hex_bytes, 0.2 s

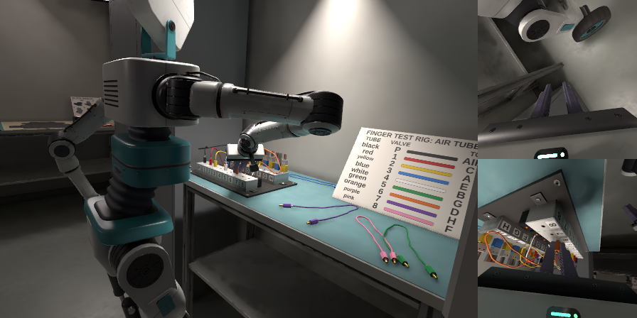R 10 280 1086, -15 63 76, -98 1 -20, 12. L -468 694 1182, 51 85 13, -84 52 -16, 30. Base. Camera 1207, 1 21 98, 100 -5 0

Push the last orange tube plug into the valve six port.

844802837800800800FFF800800800800800800C4C800800800
